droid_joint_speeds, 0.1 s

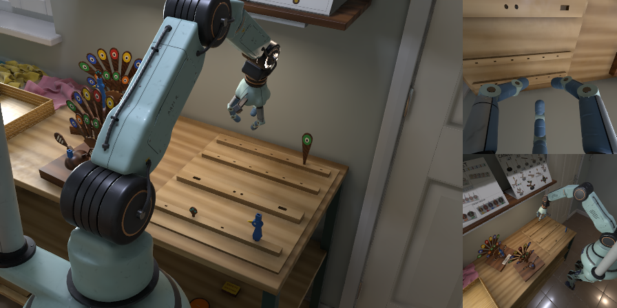R joints 0 41 80 17 42 -70, 642 53 208, 22 20 -95, 48 83 28, 43, tips 0 -30 147, 26 15 146, -26 15 146. Torso joints 314. Base. Camera -489 -472 919, 74 38 -56, 47 -88 3

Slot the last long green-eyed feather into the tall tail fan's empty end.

[0.17, 0.37, -0.65, -0.41, 0.15, 0.02, 0.69, 0.000, 0.000, 0.000, 0.000, 0.000, 0.000, 0.000, 0.000, 0.000, 0.000, 0.000, 0.000, 0.00]
